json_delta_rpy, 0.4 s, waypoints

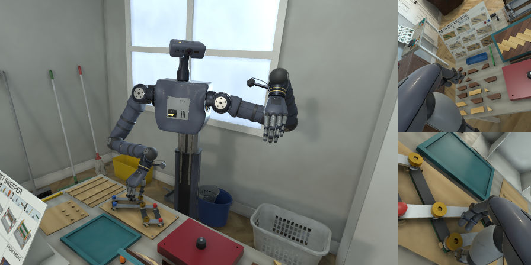R 366 -106 46, 0 -1 -100, 95 -30 0, 33, tips 9 21 124, 24 69 125, 6 69 125, -10 40 66, -21 39 59. L 409 453 470, 0 0 -100, -100 0 0, 96, tips 15 12 123, 21 -106 124, 4 -106 125, -13 -107 122, -28 -104 102. Base. Camera 1260 415 718, -92 -24 -30, -27 96 6

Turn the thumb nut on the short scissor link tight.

{"right": {"position": {"x": -15.5, "y": 41.2, "z": 0.0}, "rotation": {"roll": 0.2, "pitch": -0.3, "yaw": -0.1}, "grip": 0.31, "thumb": {"thumb_x": 8.1, "thumb_y": 4.0, "thumb_z": 0.2}, "index": {"index_x": 0.2, "index_y": 0.2, "index_z": 0.1}, "middle": {"middle_x": 0.0, "middle_y": 0.3, "middle_z": 0.2}, "ring": {"ring_x": -0.1, "ring_y": -0.1, "ring_z": -0.3}, "little": {"little_x": -0.3, "little_y": 0.1, "little_z": 0.1}}, "left": {"position": {"x": -0.7, "y": 0.6, "z": 0.2}, "rotation": {"roll": 0.0, "pitch": -0.1, "yaw": 0.0}}, "base": {"forward": 0.2, "left": 0.0, "turn_left": 0.0}}
